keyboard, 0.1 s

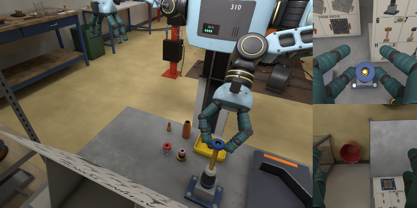R -185 207 724, 0 100 0, 88 0 -48, 112, tips 19 -66 131, 19 66 131, -19 66 131, -19 -66 131. L 139 313 282, -34 71 -62, -88 0 48, 38, tips 18 27 131, 19 -27 131, -19 -19 132, -19 21 132. Base. Camera 554, 0 59 81, 100 0 0

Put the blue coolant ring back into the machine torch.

L> f10
